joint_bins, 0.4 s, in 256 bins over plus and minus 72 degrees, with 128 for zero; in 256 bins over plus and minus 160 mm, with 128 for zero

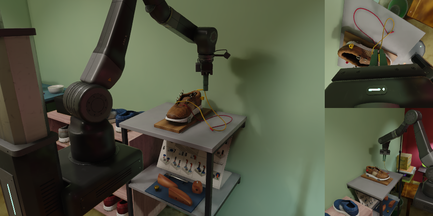R joints 12 37 78 2 61 47, 579 -164 983, 8 2 -100, -86 -50 -8, 5. Torso joints 451. Base. Camera -422 -623 1253, 78 54 -32, 57 -82 -3

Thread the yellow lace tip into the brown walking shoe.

111 129 138 113 116 219 0 128 128 128 128
